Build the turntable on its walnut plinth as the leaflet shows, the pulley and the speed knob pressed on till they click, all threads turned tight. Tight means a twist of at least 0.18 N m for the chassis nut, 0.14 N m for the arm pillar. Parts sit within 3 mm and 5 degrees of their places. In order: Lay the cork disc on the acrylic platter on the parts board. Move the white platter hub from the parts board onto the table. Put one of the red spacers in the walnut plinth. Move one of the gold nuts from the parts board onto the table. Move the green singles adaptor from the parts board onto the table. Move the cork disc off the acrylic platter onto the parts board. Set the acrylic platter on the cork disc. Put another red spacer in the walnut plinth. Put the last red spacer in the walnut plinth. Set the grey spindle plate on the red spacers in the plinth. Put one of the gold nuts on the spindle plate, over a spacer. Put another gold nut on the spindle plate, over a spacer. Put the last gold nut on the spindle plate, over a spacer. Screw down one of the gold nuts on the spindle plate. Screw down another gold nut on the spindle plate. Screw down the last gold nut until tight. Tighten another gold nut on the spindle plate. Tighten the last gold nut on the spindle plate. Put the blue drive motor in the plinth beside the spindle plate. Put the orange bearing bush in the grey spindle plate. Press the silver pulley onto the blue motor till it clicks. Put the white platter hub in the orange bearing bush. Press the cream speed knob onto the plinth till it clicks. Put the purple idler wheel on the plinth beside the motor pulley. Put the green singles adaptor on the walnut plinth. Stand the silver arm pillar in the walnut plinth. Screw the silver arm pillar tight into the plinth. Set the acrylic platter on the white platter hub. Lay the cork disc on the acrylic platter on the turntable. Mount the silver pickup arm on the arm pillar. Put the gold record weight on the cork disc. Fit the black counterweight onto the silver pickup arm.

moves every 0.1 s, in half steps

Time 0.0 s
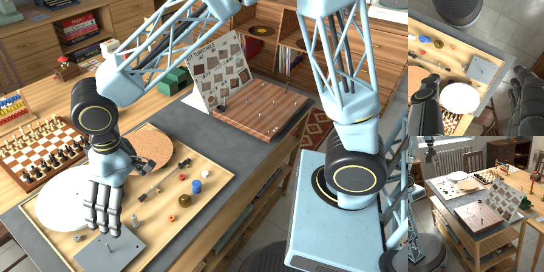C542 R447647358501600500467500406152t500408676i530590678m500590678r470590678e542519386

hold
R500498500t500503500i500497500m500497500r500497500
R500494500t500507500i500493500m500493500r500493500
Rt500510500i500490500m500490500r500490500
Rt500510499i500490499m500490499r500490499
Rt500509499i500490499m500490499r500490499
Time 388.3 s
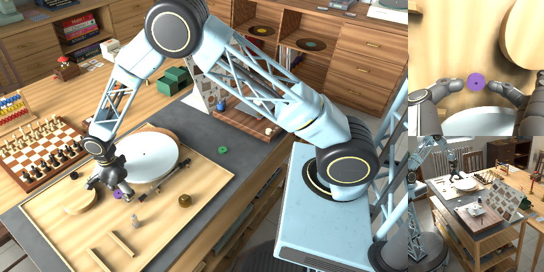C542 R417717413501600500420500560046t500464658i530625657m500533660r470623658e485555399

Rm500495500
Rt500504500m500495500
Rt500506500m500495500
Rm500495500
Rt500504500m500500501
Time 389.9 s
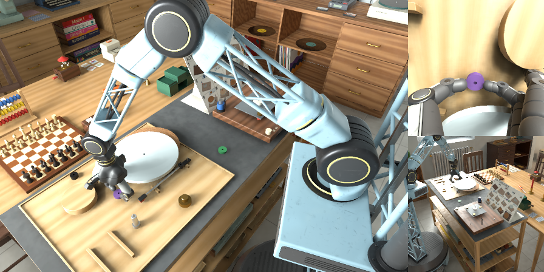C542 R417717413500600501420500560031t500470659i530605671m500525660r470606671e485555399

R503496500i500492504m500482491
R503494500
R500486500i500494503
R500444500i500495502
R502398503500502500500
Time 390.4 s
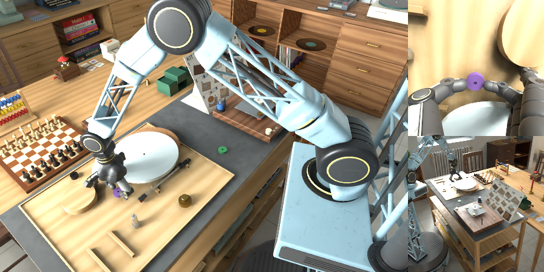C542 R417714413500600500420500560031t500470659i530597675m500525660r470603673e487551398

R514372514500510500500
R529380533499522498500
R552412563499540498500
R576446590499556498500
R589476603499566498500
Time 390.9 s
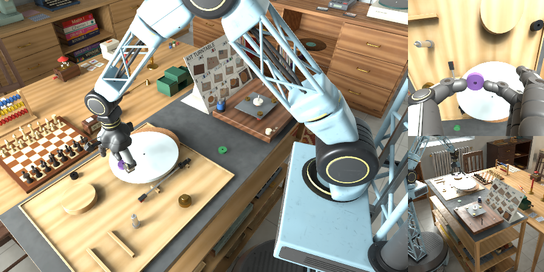C542 R428686425500600500440500580031t500470659i530595676m500525660r470603673e504534398

R590494608499568498500
R591500606502568499500
R592500608502568499500
R592500608500568500500
R591500609500566500500
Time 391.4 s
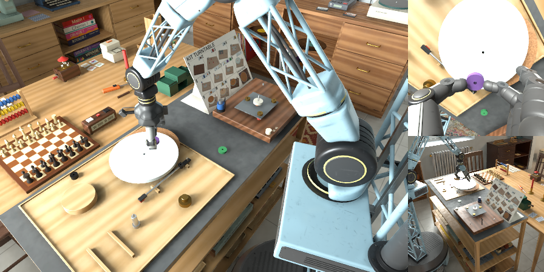C542 R452685453500600500499500600031t500470659i530595676m500525660r470603673e512529406

R592500608500566497500
R593498605500568497500
R591500606502568499500e519504541
R591500606502566499500e517506545
R592500608500566500500e512510544
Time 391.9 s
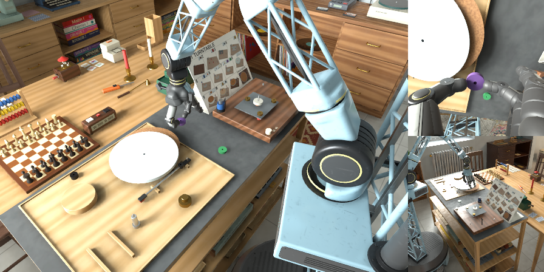C542 R474685479500600499553500585031t500470659i530595676m500525660r470603673e517530417

R590500605500566500500e506514543
R591500606502568499500e505518545
R591500606502568499500
R593500605502566499500
R591500606502566499500
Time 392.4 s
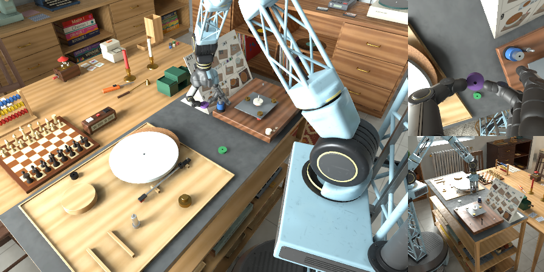C542 R501685510500600499595500532031t500470659i530595676m500525660r470603673e519535430

R590502605502566499500
R585506598502562499500
R565514573503546500500
R543522548503530500500
R529526533502522499500
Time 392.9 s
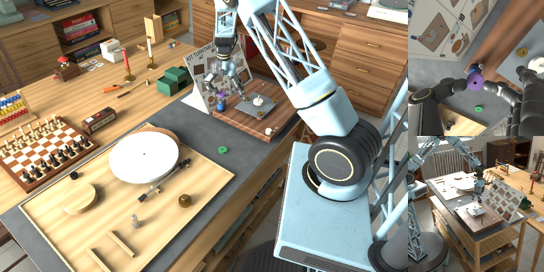C542 R519687531500600499599500486031t500470659i530595676m500525660r470603673e520544443

R525526529502518499500
R515516519501512502500
hold
R500498500502500499500
hold
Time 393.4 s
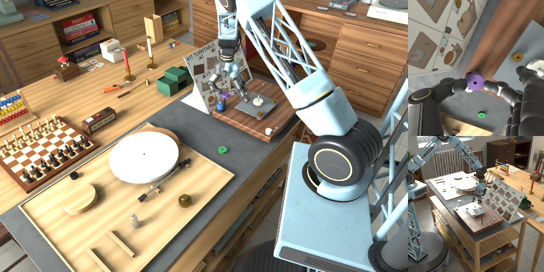C542 R523691536500600500597500475031t500470659i530595676m500525660r470603673e519548447

R499500498
hold
hold
hold
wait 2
R500502497
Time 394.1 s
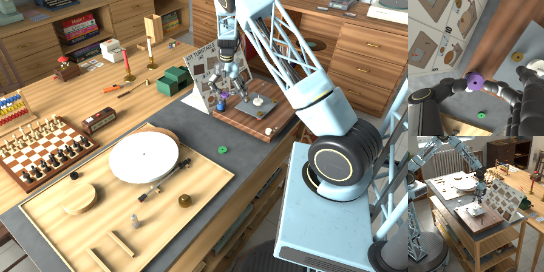C542 R523691536501600500597499475031t500470659i530595676m500525660r470603673e519548447

R500506497
R502512499
R500516500
hold
hold
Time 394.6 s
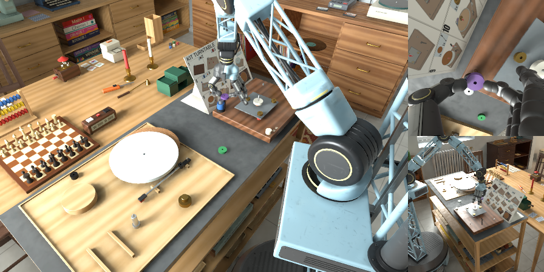C542 R523694536501600500597499475031t500470659i530595676m500525660r470603673e518549448

R502500499
hold
hold
hold
R500510500
R500518500
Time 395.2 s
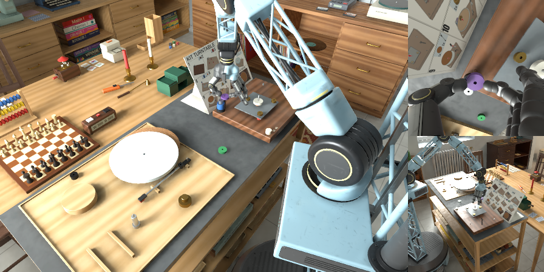C542 R523694536501600500597499475031t500470659i530595676m500525660r470603673e518550448

R500516500498500501500
hold
hold
hold
Rt500509495m500486494r500504497
Rt500503498m500495498r500502499
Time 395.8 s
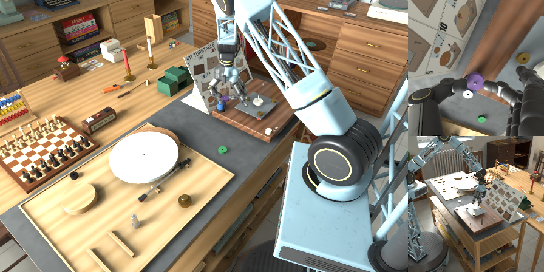C542 R523696536500600499597500475031t500470659i530595676m500525660r470603674e518551450

Rt500499500m500501500r500501500
hold
Rt500498500
Ri500504498m500503500r500503498
Rt500496500i500515492m500506500r500512492
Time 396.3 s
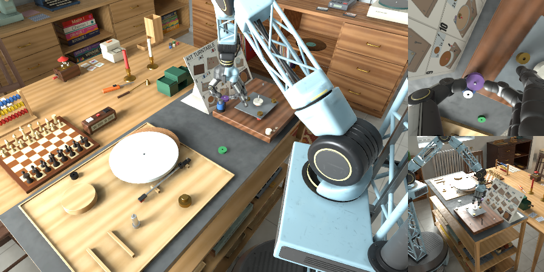C542 R523696536500600499597500475034t500469658i530595676m500526660r470603673e518551450

Rt500494500i500517491m500508500r500516488
Rt500495500i500516490r500515489
Ri500514490
R499494496t500499500i500512491r500507494
R497470474502496499500
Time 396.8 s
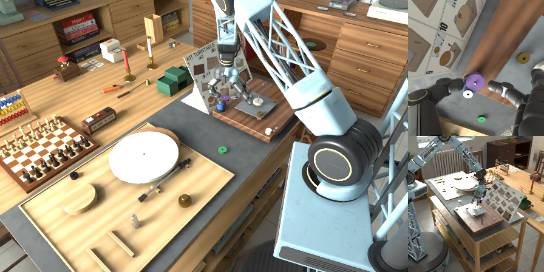C542 R523696536500600499597500475047t500464658i530619661m500534660r470621660e518550449

R495448445500490497500i500505496r500503497
R490468413500484497500
R489508392499478496500
R489536382499476496500i500501499
R489538379499478496500
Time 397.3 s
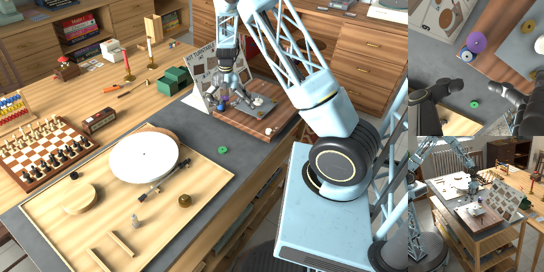C542 R521693513502600500600498490047t500464658i530624657m500534660r470624657e519538435

R489536379499478496500
R487538380499478496500
R489540382498478497500
R491538388499478496500
R493536417499484496500
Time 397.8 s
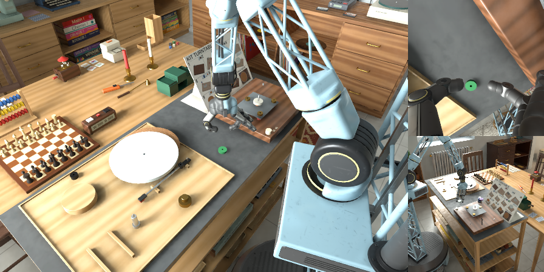C542 R518704481506600501599494511047t500464658i530625657m500534660r470624657e517534424

R495534445499490498500
R499534463499494498500
R497532467499494498500
R497520477
hold
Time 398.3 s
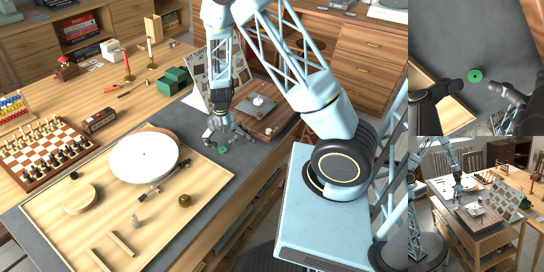C542 R517712470508600501598492518047t500464658i530625657m500534660r470624657e513536424

R501500502498500501500
hold
hold
hold
hold
R500526500m500499499
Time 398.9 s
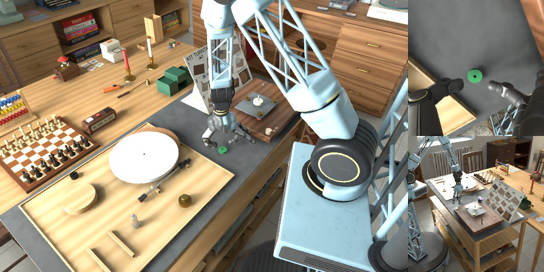C542 R517712470507600501598493518047t500464658i530625657m500534660r470624657e514536425

R499550498t500502500i500497502m500496499r500498502
R500542500t500501500i500501500m500499500r500501500
Ri500501500m500498500r500500501
Rm500501501r500501499
Rm500501500
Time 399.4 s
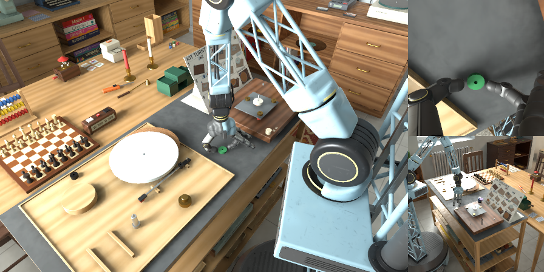C542 R517719470507600501598493518044t500464658i530626656m500532660r470624658e512541431

Rr500501499
Ri500502498m500501500
Rt500502500i500502498m500496500
Rt500503500m500495500
Rm500495500
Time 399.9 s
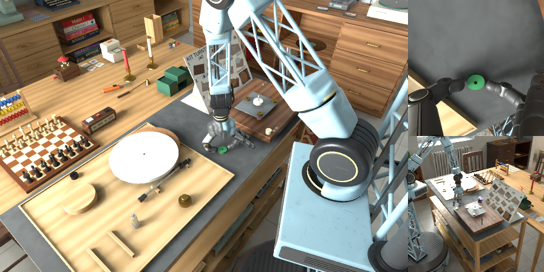C542 R517719470507600501598493518042t500465658i530623659m500531660r470625657e512541431

Rt500505500m500495500
Rt500506500m500495500
Rm500495500
Rt500504500m500495500
Rt500503499m500495500
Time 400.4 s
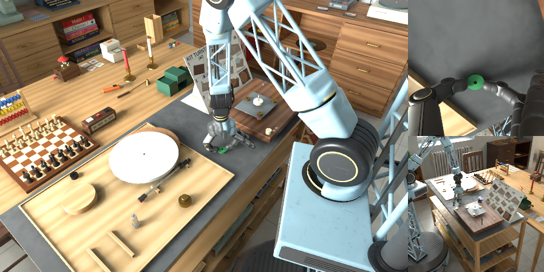C542 R517719470507600501598493518029t500471658i530622659m500523660r470625657e512541431

Rt500501498i500502498m500496498r500499501
Rt500505497i500499501m500490495r500494505
Rt500509495i500495504m500484491r500493506
Rt500510495i500492506m500483491r500492506
Rt500512495i500491507m500482491r500492506
